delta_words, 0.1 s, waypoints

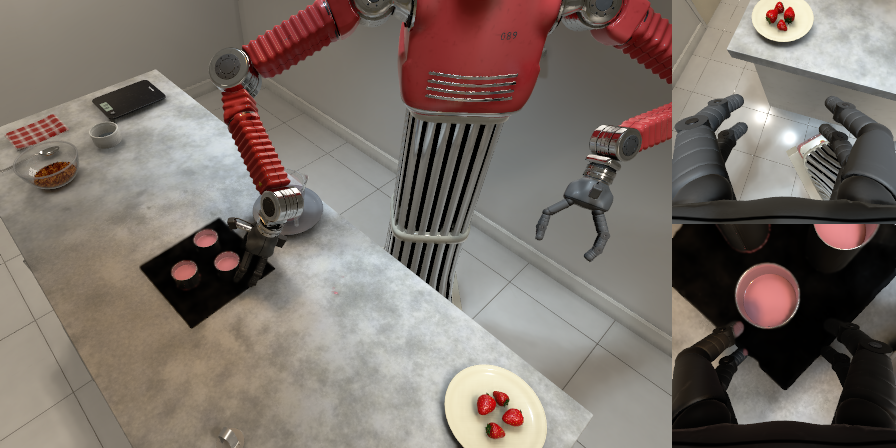R -218 912 694, -44 90 0, 3 1 100, 90, tips 18 -53 147, 18 53 147, -18 54 146, -18 -54 146. L 510 763 636, -36 75 -56, -84 0 54, 90, tips 19 53 147, 18 -53 147, -18 -53 146, -18 53 147. Camera 936, 0 74 67, 100 -1 0

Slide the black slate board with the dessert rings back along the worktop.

R left 50 down 5 away 25 tipaway 1 tipleft 1 close 1t500501500i500500500m500485502r500524500 L left 2 tipaway 0 open 1t500500500i500500500m500500500r500500500
